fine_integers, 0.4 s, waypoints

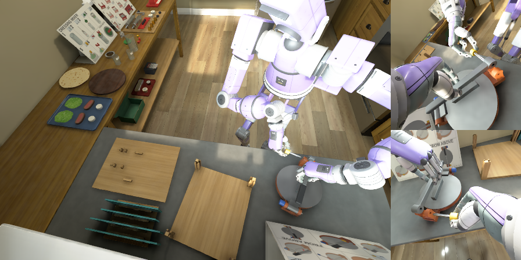R 299 197 826, -29 59 -75, 95 8 -30, 7, tips 14 31 124, 15 62 125, 7 45 63, -10 43 56. L 387 311 856, 7 0 -100, -7 100 0, 11, tips 15 -33 124, 21 -60 125, 4 -59 125, -13 -58 121. Base. Camera 855 158 1654, -39 -39 -83, -63 77 -7
29921,19670,82611,-17448,-17140,-2957,745,1436,3095,12381,1532,6206,12520,678,4473,6261,-1026,4300,5587,38676,31064,85647,-1094,30667,14,1137,1530,-3287,12407,2110,-5976,12517,406,-5872,12467,-1270,-5825,12102,0,0,0

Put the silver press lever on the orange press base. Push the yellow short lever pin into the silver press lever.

29978,20162,82569,-17698,-17071,-2985,0,1636,4395,11981,1758,4808,12025,675,4476,6253,-1024,4304,5579,38755,31080,84484,-1011,30695,131,0,1443,-4474,12025,2069,-5393,12346,438,-5289,12184,-1257,-5697,12055,0,1,0
